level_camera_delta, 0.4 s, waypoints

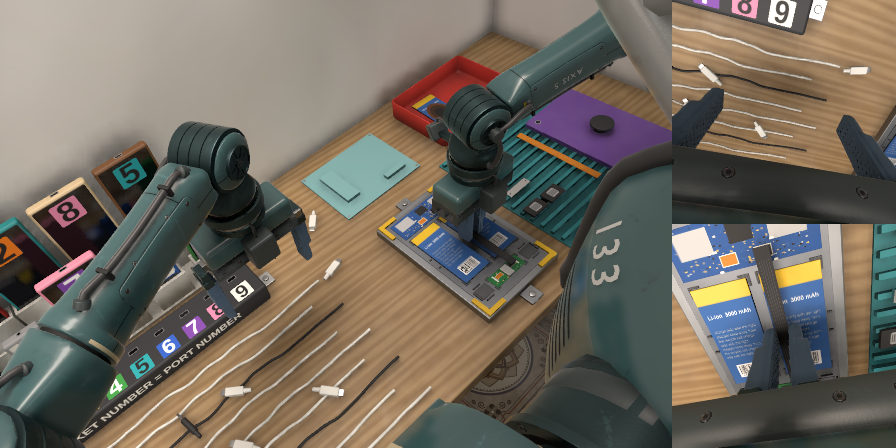R 100 623 492, 0 100 0, 76 0 65, 11. L -174 526 369, 0 100 0, 77 0 64, 110. Base. Camera 655, -12 76 64, 99 16 0

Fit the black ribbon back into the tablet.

R501504500500500500497 L500500500 B500500500
